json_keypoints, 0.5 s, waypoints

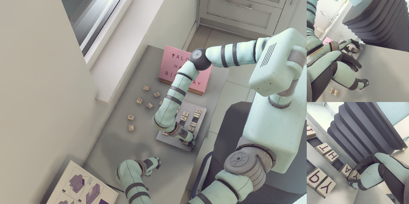R 295 66 30, -1 0 -100, -100 -1 1, 21, tips 13 22 105, 18 55 105, 3 56 106. L 365 263 117, 0 0 -100, 34 94 0, 32, tips 13 -17 104, 18 -61 105, 3 -62 105. Base. Camera 134 608 1403, 24 -43 -87, -92 -39 -6
{"right": {"points": [295.8, 65.4, 150.1, 315.5, 65.8, 30.0, 274.8, 65.2, 30.2], "thumb": [12.8, 22.3, 104.5], "index": [17.7, 55.4, 105.3], "middle": [3.1, 55.8, 105.6]}, "left": {"points": [365.2, 263.1, 236.6, 374.2, 287.6, 116.7, 356.5, 239.1, 116.6], "thumb": [12.7, -17.3, 104.5], "index": [17.7, -61.5, 105.3], "middle": [3.2, -61.8, 105.1]}, "base": [0.0, 0.0, 0.000]}

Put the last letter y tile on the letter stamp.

{"right": {"points": [296.0, 65.5, 147.0, 317.4, 65.9, 26.9, 273.8, 65.3, 27.1], "thumb": [12.8, 21.0, 104.5], "index": [17.7, 57.5, 105.3], "middle": [3.2, 57.7, 105.6]}, "left": {"points": [365.3, 262.5, 236.8, 374.3, 287.3, 116.9, 356.5, 238.5, 116.7], "thumb": [12.9, -17.2, 104.5], "index": [17.8, -61.2, 105.4], "middle": [3.2, -62.3, 105.1]}, "base": [0.2, 0.1, 0.000]}
